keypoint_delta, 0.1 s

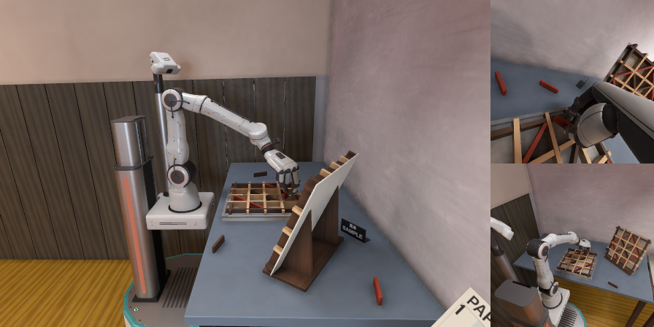R 182 480 1136, 9 99 -4, 67 -9 -74, 5, tips 22 52 177, 34 78 178, 9 78 178, -14 60 80, -31 60 73. Base. Camera 554, -1 29 96, 100 3 0

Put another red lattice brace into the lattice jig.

R500503498505500499498501506t502520493i498491497m499491496r500500500l501500500 B500500500
